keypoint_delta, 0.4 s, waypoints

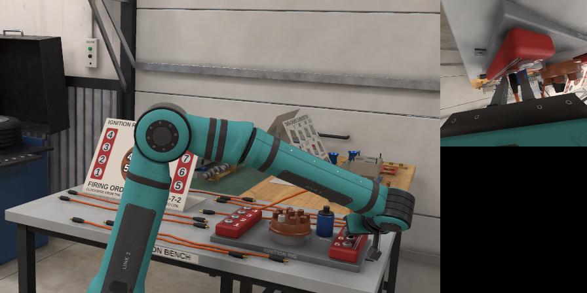R 376 460 1300, -16 56 81, -98 0 -20, 24. Base. Camera 539, 1 18 98, 100 -5 0

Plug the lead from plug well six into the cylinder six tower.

R470415487543532467550533486 B500500500
